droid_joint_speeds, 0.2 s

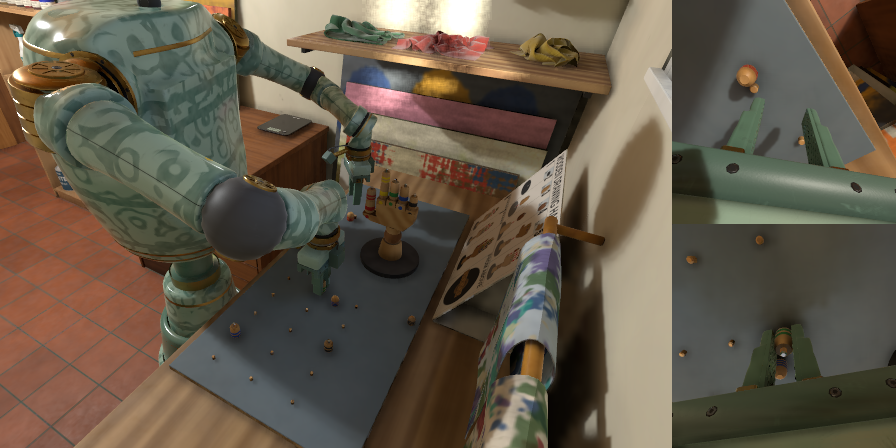R joints 83 24 -116 107 -130 76 -95, 359 -90 35, 0 0 -100, 30 95 0, 17. L joints 49 53 -68 114 95 -106 112, 376 251 63, 0 1 -100, -38 92 1, 41. Torso joints 460. Base. Camera 483 -671 617, -14 81 -58, 98 19 4

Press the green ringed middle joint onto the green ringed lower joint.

[0.27, 0.04, 0.11, 0.16, 0.21, 0.18, -0.09, 0.99, 0.00, 0.00, 0.00, 0.00, 0.00, 0.00, 0.00, 0.63, 0.000, 0.000, 0.000, 0.00]
